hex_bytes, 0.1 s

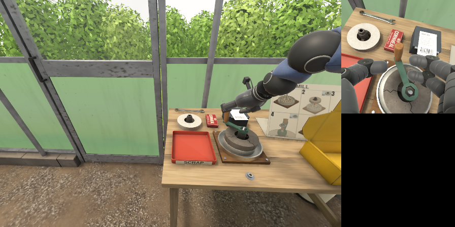R 293 334 555, -6 74 67, 99 -4 13, 35, tips 0 -30 158, 15 28 160, -15 28 160. Base. Head 7 32. Camera 1332, 0 54 84, 100 0 0

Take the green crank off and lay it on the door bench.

8458088267F683F7F7C49800800800800800800800800800800800800800800
